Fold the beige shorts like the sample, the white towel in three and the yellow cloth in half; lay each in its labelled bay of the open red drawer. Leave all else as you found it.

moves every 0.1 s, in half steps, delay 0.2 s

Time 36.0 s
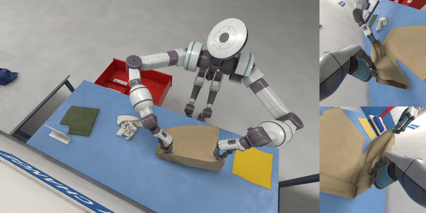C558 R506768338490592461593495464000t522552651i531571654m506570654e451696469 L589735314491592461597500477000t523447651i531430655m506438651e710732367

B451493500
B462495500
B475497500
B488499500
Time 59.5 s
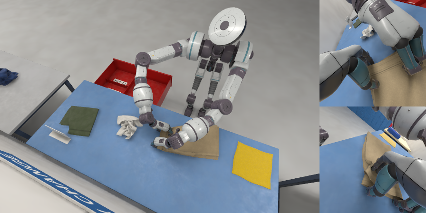C558 R506797379505600499597494476067t521514653i530602655m506602655e464704485 L499796349505600499597495476062t521483653i530401654m506400654e612743403

L502510498500500500500i500498500
R500510498502500502500 L502510498500500504500
R500510498502500504500 L502510500500500504500
Ri501500500m500501499 Lt500501500
R498508500i501501500
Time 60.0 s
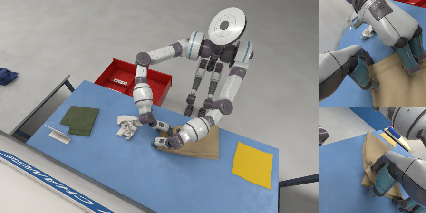C558 R506797379504600499597496476067t522514653i530602655m506602655e465703484 L499797349503600499597497477063t521483653i530401654m506400654e614745403

Rm500502500 L500510498
L500510498t501501500
Ri500501500
Rm500501501
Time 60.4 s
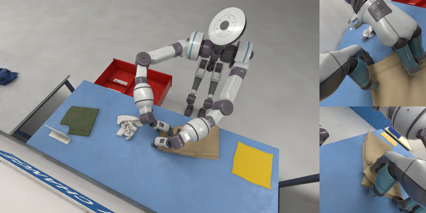C558 R506797379504600499597496476068t521514653i530602654m506602654e465703484 L499797349503600499597497476063t521484653i530400654m506400654e614745403

Li500499501
hold
Lt502501501
Rt500499500 Li500498500
R500510500
R498510500500498500500
R498510500500498498500t500501500i500499500m500500501 L500510498502500498500t501500500i500501500
R500510498t500505500i500497500m500498500 L502510498t500493499i500505500m500502500
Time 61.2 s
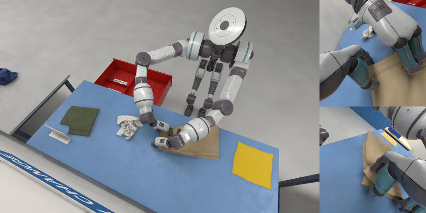C558 R506797379504600499597496476068t521514653i530602654m506602654e465703484 L499796349503600499597497476063t521483654i530400655m506400654e614745403

R502510498t500512499i500492499m500496499 L504510498t501485498i500511499m500505499
Rt501522498i500486499m500493499 L506510498t502475496i500517498m500508499
R502510500500500498500t501522497i500487499m500493499 L506510496500500498500t502473495i500518497m500510498
R502508500t502525495i500484498m500490499 L504508498i500514498m500510499
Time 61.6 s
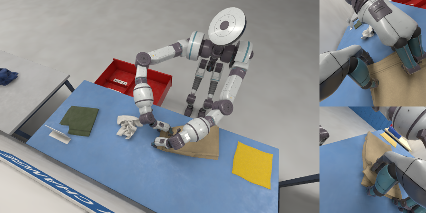C558 R506797379505600499597495477059t522519653i530598654m506599654e465704484 L499797349503600500597497476051t521476653i530406654m506403654e613745403

R500508500t501518496i500486498m500490499 L504508498m500508499
R500508500500500498500t500508499i500491499 L504508498t500498500i500503500m500505500
R502508500t500500501m500495500 L504508498t500501501i500501500
R502508500t500495502i500500501m500497501 L504508498500500498500t499507502i500497501m500499501
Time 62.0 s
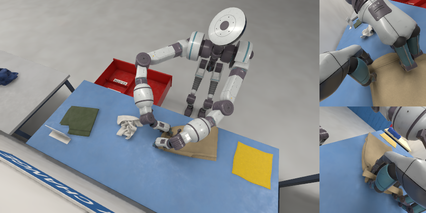C558 R507798379506600498597494477019t523545649i530581652m506587652e465705484 L501797349504600500597496476019t523457649i530420653m506415653e614745402

R502510500t500495502 L506508496t499511503i500495501m500499501
R502510500500500498500t500493502i500504501m500500501 L508510496t499512503i500494501m500499501
Rt499490503i500506502m500500502 L508510496500500498500t499507502i500497501m500501501
R500510498 L506512496t500501501m500499501
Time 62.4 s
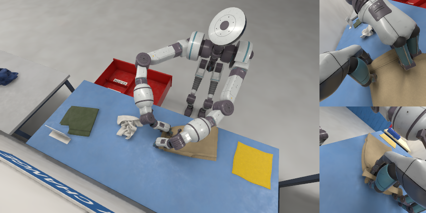C558 R507797379507600498597493477022t522540651i530580653m506585653e464705484 L501797349505600499597495476026t522462651i530418653m506414653e615745402

R502510498500500498500t500494502i500501501m500499501 L506512496500500498500t500492499i500505500m500502500
Rt500500501 L506512496500500496500t501483496i500512498m500505499
R500510498t501509498i500494499m500497499 L506512496t502476493i500517496m500508498
R500510498500500496500t502518495i500489497m500494498 L506512496498500496500t502480494i500515496m500508498
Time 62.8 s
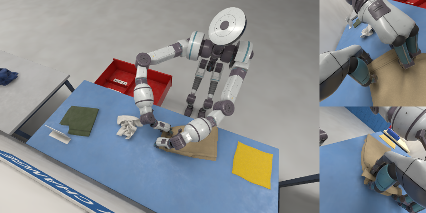C558 R508797379508600498597492477028t522536653i530583654m506585655e464705484 L503797348506600499597494476022t522459651i530419654m506416654e616745402

R502510498t502524492i500484495m500491497 L506510496498500496500t502484495i499512496m500506498
R502508500500500496500t502519494 L506510496i499512496m500505498
R502506500500500496500t502516495i500488497m500494499 L506510498500500496500t500489496m500505499
R502508500500500496500m500496499 L506510496500500494500i500513496
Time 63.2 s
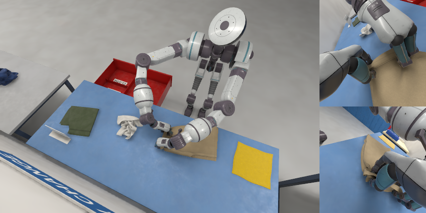C558 R508797378510599497597490477008t522549649i530576652m506579652e464706484 L504797348508600498597492477004t524448649i530424653m506422652e616745401

R502508500500500494500t502512496i499489497m500495499 L506510496t500489496
R502510500500500494500t503513496i499488497m500495499 L506510496498500494500i500514496m500504499
R502510498500500496500t503513495i499488496m500495499 Lt501488496i500514496
Rt503514495i500487496m500494499
